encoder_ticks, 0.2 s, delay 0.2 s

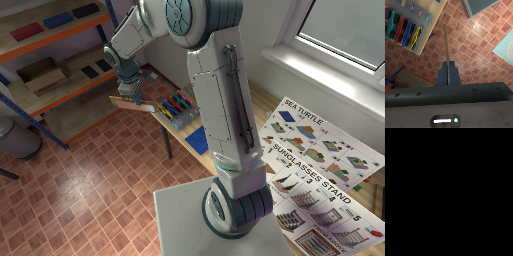R joints -7 31 24 102 -16 50 -27, 515 218 312, 0 0 -100, -91 41 0, 3. Torso joints 597. Base. Head -14 57. Camera -9 132 871, 52 -13 -84, -25 -97 0
1967,2400,2326,3214,1863,2617,1743,3,597,0,0,2048,1885,2699

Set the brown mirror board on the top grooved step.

2044,2353,2310,3137,1913,2729,1709,0,597,0,0,2048,1885,2699
